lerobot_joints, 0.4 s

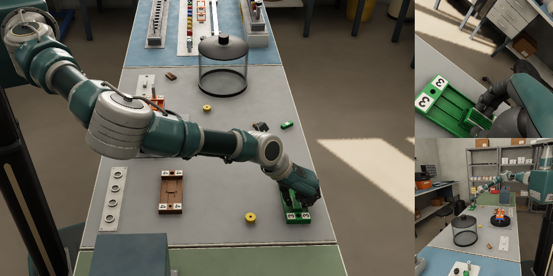R joints 93 73 -122 79 -111 30 -138, 567 -511 30, 1 0 -100, 95 -31 1, 19, tips 16 30 124, 24 64 125, 6 64 125, -10 43 55, -22 42 51. Torso joints 737. Base. Camera 106 -1089 832, 28 71 -65, 93 -37 0
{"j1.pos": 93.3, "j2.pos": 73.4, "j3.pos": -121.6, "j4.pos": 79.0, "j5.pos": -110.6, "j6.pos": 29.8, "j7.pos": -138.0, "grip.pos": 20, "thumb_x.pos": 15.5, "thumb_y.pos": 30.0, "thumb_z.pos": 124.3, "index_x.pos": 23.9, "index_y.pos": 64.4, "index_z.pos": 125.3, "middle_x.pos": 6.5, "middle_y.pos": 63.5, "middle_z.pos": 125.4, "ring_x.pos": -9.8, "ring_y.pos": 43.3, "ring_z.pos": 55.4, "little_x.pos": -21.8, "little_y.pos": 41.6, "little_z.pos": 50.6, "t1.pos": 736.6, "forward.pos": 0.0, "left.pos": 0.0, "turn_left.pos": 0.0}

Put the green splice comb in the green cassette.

{"j1.pos": 91.5, "j2.pos": 72.4, "j3.pos": -121.8, "j4.pos": 77.4, "j5.pos": -109.4, "j6.pos": 27.5, "j7.pos": -139.4, "grip.pos": 4, "thumb_x.pos": 16.5, "thumb_y.pos": 46.2, "thumb_z.pos": 119.3, "index_x.pos": 22.8, "index_y.pos": 57.1, "index_z.pos": 123.3, "middle_x.pos": 5.5, "middle_y.pos": 54.8, "middle_z.pos": 122.5, "ring_x.pos": -10.0, "ring_y.pos": 42.7, "ring_z.pos": 55.6, "little_x.pos": -21.2, "little_y.pos": 41.2, "little_z.pos": 50.9, "t1.pos": 736.6, "forward.pos": -0.1, "left.pos": 0.1, "turn_left.pos": 0.0}
